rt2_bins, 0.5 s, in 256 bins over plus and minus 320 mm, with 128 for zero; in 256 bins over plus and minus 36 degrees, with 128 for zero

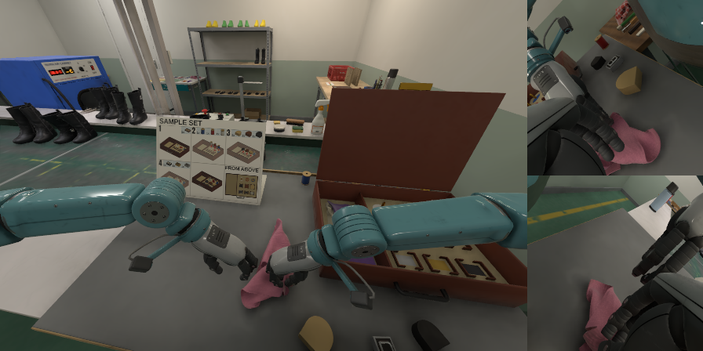R 340 -51 40, 0 0 -100, 15 99 0, 1, tips 15 41 123, 21 58 124, 4 57 125. L 347 74 76, 1 0 -100, 13 99 0, 41, tips 15 -19 124, 21 -75 126, 4 -75 125. Base. Head 0 37. Camera 161 0 489, 80 0 -60, 0 -100 0

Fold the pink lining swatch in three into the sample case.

0 128 128 128 128 128 128 255 128 128 128 128 128 128 128 128 128 122 129 125 128 129 126 144 128 128 128 128 128 128 128 128 128 128 128 128 128 128
